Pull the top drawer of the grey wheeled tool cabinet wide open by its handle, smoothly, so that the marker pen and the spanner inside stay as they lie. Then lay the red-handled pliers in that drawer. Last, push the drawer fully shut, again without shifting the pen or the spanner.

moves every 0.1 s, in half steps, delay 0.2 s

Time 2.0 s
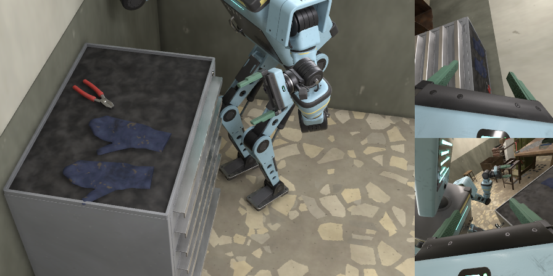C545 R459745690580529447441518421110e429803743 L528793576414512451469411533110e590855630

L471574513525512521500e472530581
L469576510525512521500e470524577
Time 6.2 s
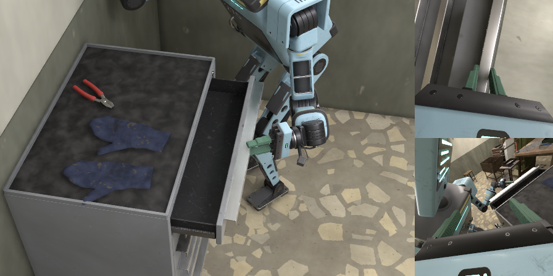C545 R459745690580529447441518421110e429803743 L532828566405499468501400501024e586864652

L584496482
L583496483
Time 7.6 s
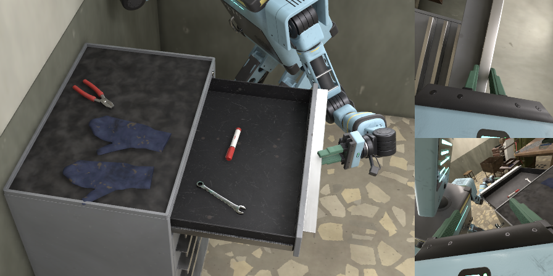C545 R459745690580529447441518421110e429803743 L583828557405499469500400501024e610854642

hold
L502496496501496499540
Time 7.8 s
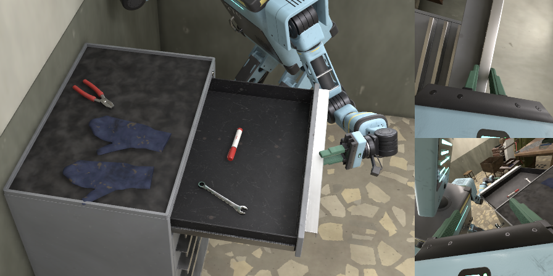C545 R459745690580529447441518421110e429803743 L583828557405499469500400501024e611853642

L501496499501496499540
L500500503501498499540
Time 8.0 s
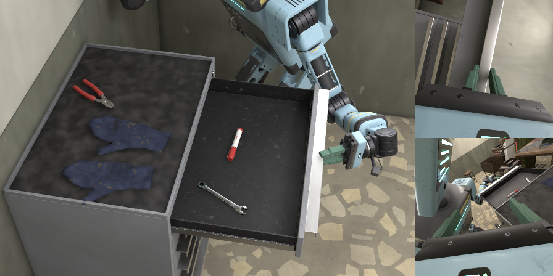C545 R459745690580529447441518421110e429803743 L583828557405499469501400501025e611853642

L504502504503500500535
L522500509
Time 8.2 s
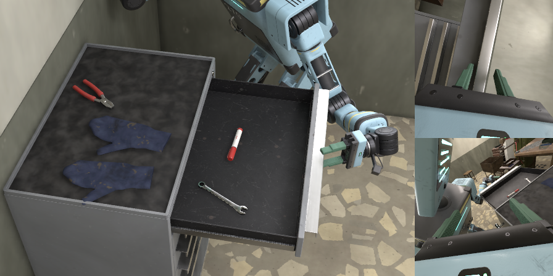C545 R459745690580529447441518421110e429803743 L584827556405500468500400501054e611853642

L543494517500498497500
L550468524502492487500
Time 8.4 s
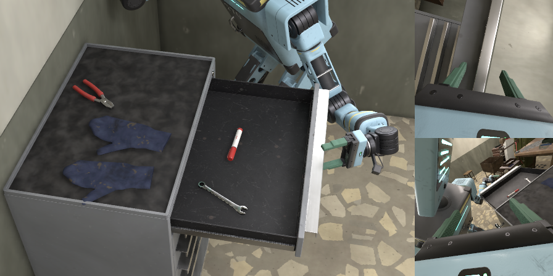C545 R459745690580529447441518421110e429803743 L584827557405500468500400500076e611853642

L546438531505488476500
L537420534510486469500
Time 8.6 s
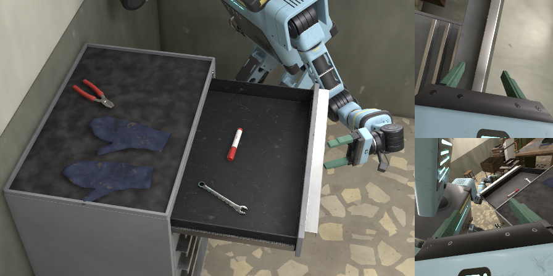C545 R459745690580529447441518421110e429803743 L590826559406502466498400500082e613853643

L527414532510486466500
L510412529507486466500
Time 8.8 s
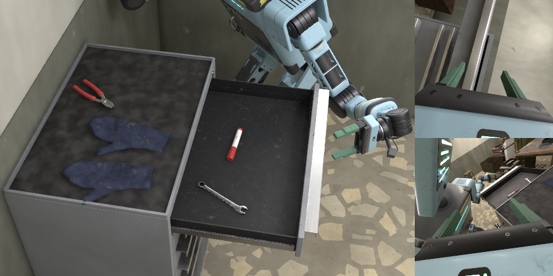C545 R459745690580529447441518421110e429803743 L595818563408512462488401497082e619850646

L492412521504488466500
L469414510498488466500
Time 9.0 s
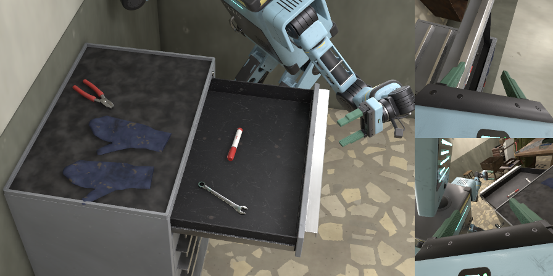C545 R459745691580529447441518421110e429803743 L597809566413525457476403492082e626845646

L448418497493490469500
L428428485487492474500
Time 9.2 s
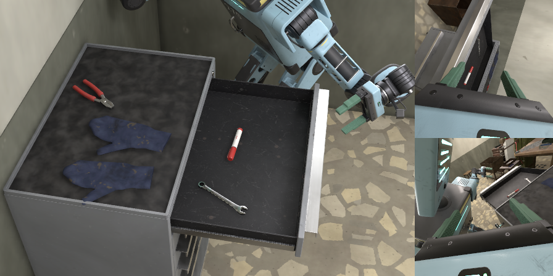C545 R459745691580529447441518421110e429803743 L596799568419537454464407490082e633838645

L419438475481494480500
L411448469475494485500
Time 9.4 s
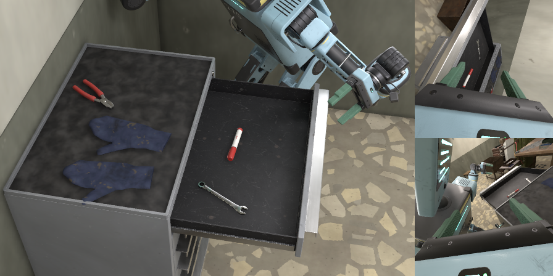C545 R459745691580529447441518421110e429803743 L591792568425543450456411491082e637831639

L408454466472494491500
L405460463469494496500
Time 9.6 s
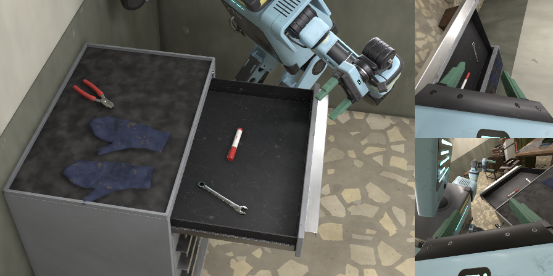C545 R459745690580529447441518421110e429803743 L583786565429545446449414495082e638825633

L402464460467496500500
L400470460466498504500
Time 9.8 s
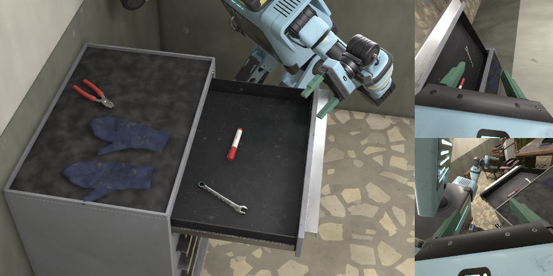C545 R459745690580529447441518421110e429803743 L573780561433543439445417502082e637821627

L398476464466500507500
L396480471466502510500
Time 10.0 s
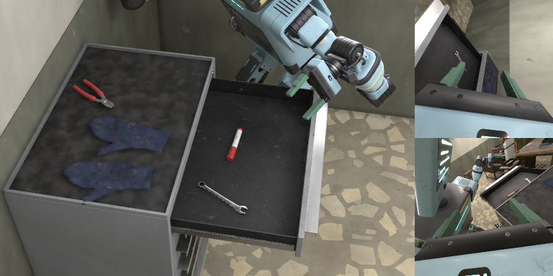C545 R459745690580529447441518421110e429803743 L559776556434533433445418514082e635818622

L396484479464506511500
L399486488466512513500
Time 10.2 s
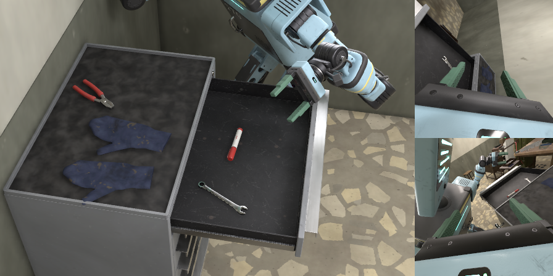C545 R459745690580529447441518421110e429803743 L548773552433523429447419524082e634815618

L401488497467516514500
L404486499468518513500
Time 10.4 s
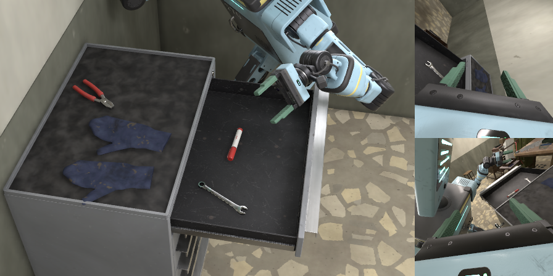C545 R459745690580529447441518421110e429803743 L537771550430511429451421536082e631813615

L407486502470520512500
L409486505470522509500
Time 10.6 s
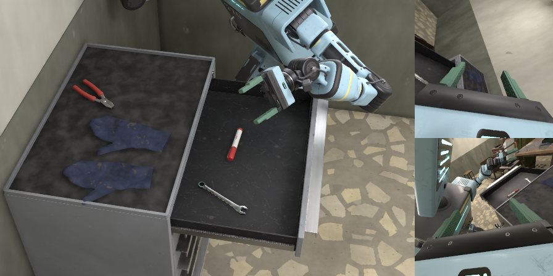C545 R459745690580529447441518421110e429803743 L526770550426499433458423548082e629811611

L415488508472522505500
L419490513470524500500
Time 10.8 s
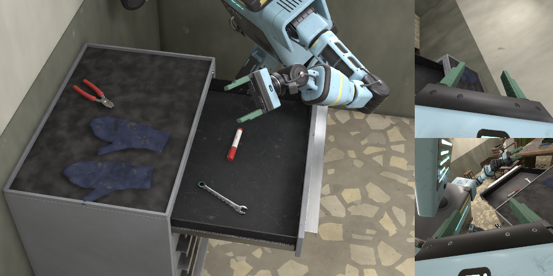C545 R459745690580529447441518421110e429803743 L516768551421489440465428560082e625809607

L426494517470524498500
L434502520473524495500
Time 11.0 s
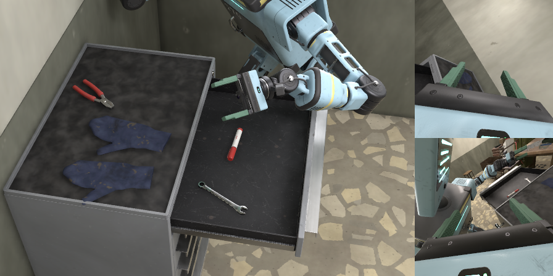C545 R459745690580529447441518421110e429803743 L509767552418483446469433567082e621806603

L440508526475524493500
L448514532475526491500
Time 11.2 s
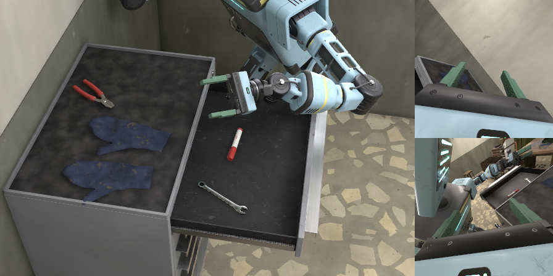C545 R459745690580529447441518421110e429803743 L498766555412478458477443579082e618803599

L453518535475526491500
L458520540473526492500
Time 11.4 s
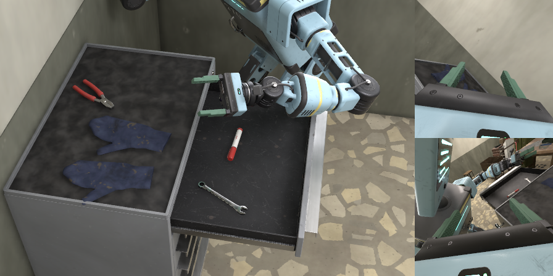C545 R459745690580529447441518421110e429803743 L492767558408477469483452586082e615800597

L460520542475526493500
L460524545476526492500
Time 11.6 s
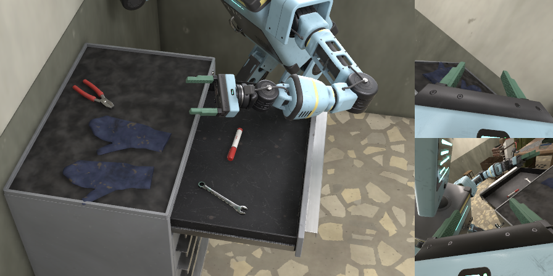C545 R459745690580529447441518421110e429803743 L487769562405478480490461591082e612798595

L462526547476526492500
L460530548478528491500
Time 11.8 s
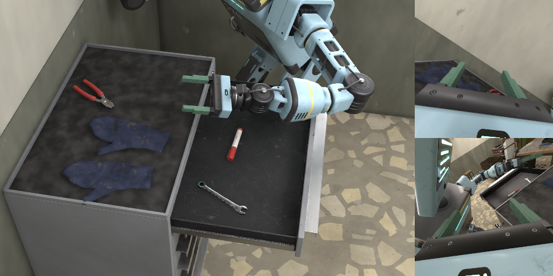C545 R459745690580529447441518421110e429803743 L482771567403479492498470595082e610796594

L457536548479528487500
L453538546481526485500
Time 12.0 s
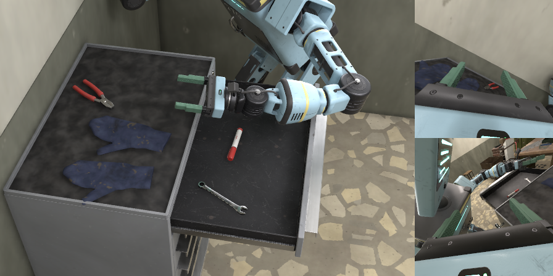C545 R459745690580529447441518421110e429803743 L478774573402481503507479597082e607795592

L449540545481524482500
L446542542482522478500
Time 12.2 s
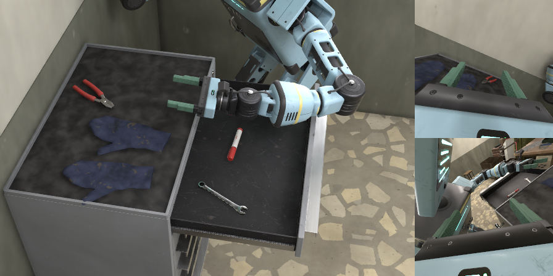C545 R459745690580529447441518421110e429803743 L473778578402487515516486598082e602795590

L443540539482520475500
L442536535484518474500e434476485
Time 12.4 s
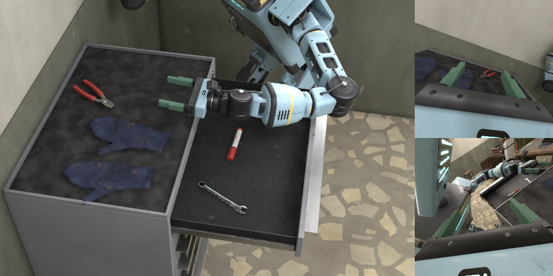C545 R459745690580529447441518421110e429803743 L467782583403495524524492597082e597795589

L441534533484518474500e427470486
L438530533484518474500e420474490
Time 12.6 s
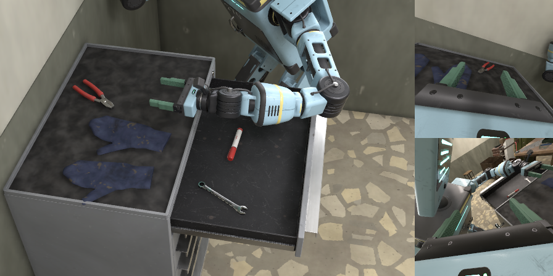C545 R459745690580529447441518421110e429803743 L461786587405505531531495595082e590794587

L435530533483518473500
L437524532485516473500
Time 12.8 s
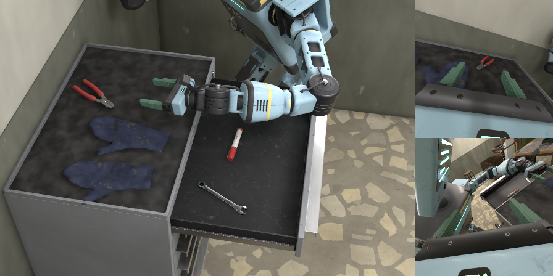C545 R459745690580529447441518421110e429803743 L454790591408517537537498593082e583791586

L437522532485514473500
L435522533483514473500
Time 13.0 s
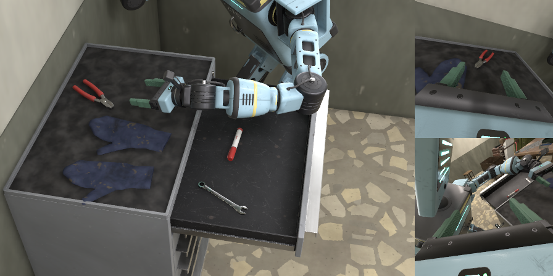C545 R459745690580529447441518421110e429803743 L447793594413528541543500590082e573789585

L437520532483514473500
L441518528485514475500
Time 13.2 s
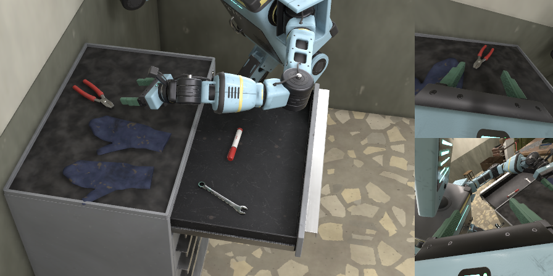C545 R459745690580529447441518421110e429803743 L440795598419539544548500588082e563786586

L450514525488512478500
L460512521488508481500
